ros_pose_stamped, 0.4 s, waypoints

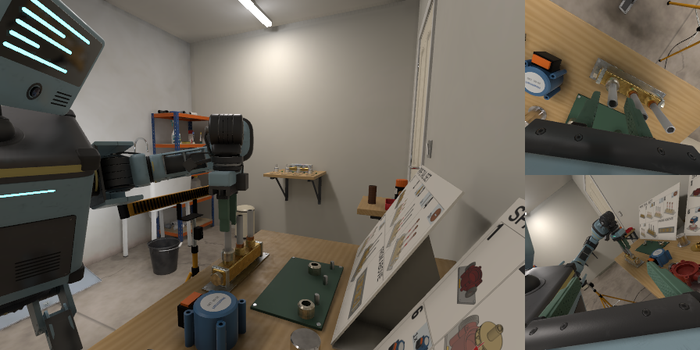R 425 -140 277, 0 100 -7, 92 -3 -39, 110. L 464 340 142, 1 0 -100, -50 86 0, 41. Camera 901 -47 324, -65 75 -13, 76 65 0
right_pose: {position: {x: 0.4252, y: -0.1400, z: 0.2771}, orientation: {x: -0.610, y: -0.404, z: -0.375, w: 0.570}}
right_gripper: {position: 0.1100}
left_pose: {position: {x: 0.4642, y: 0.3405, z: 0.1419}, orientation: {x: -0.261, y: 0.965, z: -0.001, w: 0.003}}
left_gripper: {position: 0.0411}

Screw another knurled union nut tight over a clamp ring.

right_pose: {position: {x: 0.4254, y: -0.1399, z: 0.2769}, orientation: {x: -0.610, y: -0.404, z: -0.375, w: 0.569}}
left_pose: {position: {x: 0.4973, y: 0.3790, z: 0.1457}, orientation: {x: -0.559, y: 0.829, z: 0.000, w: 0.002}}
